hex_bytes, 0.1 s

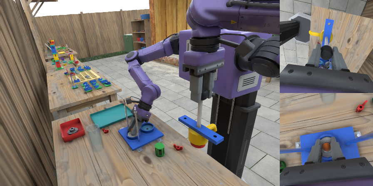R -84 484 637, -52 80 -29, -49 0 87, 26. L 150 199 396, 0 100 0, -87 0 -50, 31. Base. Camera 525, -4 41 91, 100 10 0

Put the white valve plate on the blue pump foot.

800800800800800800FFF800800800800800800FFF800800800
